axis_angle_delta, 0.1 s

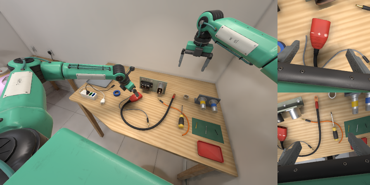R 705 -30 348, 0 0 -100, 0 -100 0, 110. L 591 290 136, 36 -15 -92, -41 -91 -1, 110. Camera 131 35 651, 64 28 -71, 40 -92 0

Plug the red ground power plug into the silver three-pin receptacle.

right position: 0.0 0.0 0.0; rotation: 0.73 -0.67 -0.16 0.1
left position: 0.1 0.0 -0.4; rotation: 0.26 0.97 0.00 0.4
